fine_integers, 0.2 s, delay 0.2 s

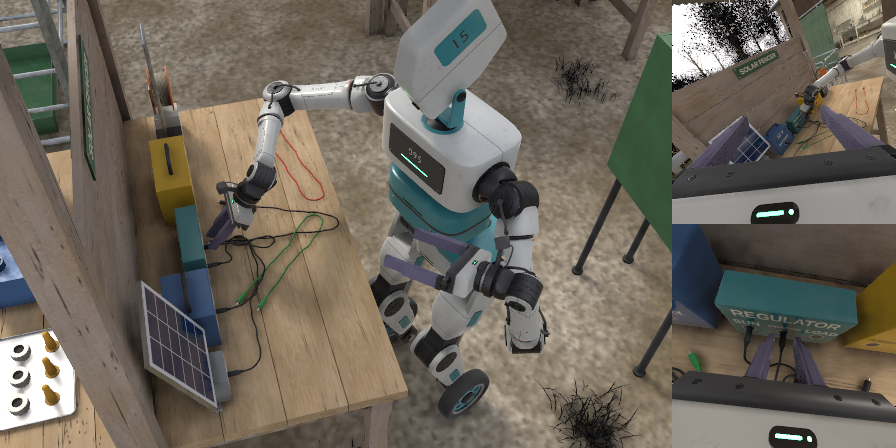R 582 -310 70, 55 -22 -81, -36 -93 0, 34. L 377 235 424, 38 -92 -11, -89 -33 -32, 128. Base. Camera 1057 928 1592, -39 -54 -75, -81 59 0
58187,-31012,6953,28307,-5337,9273,3356,37676,23548,42355,14604,-13639,16348,12800,0,0,0

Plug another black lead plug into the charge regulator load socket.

55688,-33206,8609,27614,-6794,9048,3056,37667,23552,42359,14604,-13639,16350,12800,0,2,4
